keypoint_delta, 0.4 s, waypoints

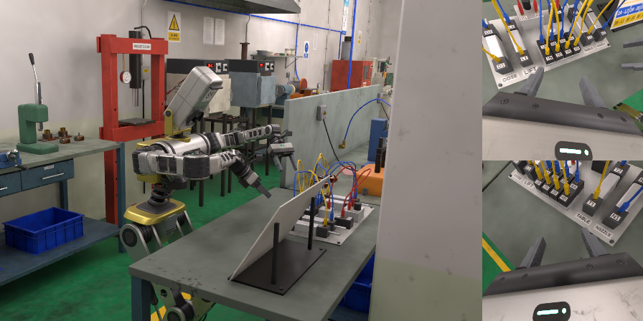R 115 555 1866, 67 71 24, 34 -1 -94, 70. L 229 499 2071, 32 70 -64, -89 0 -45, 70. Base. Camera 672, 1 22 98, 100 -4 0

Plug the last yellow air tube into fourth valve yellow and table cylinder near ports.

R503504500497499503500500504 L501498506499501500499501499 B500500500
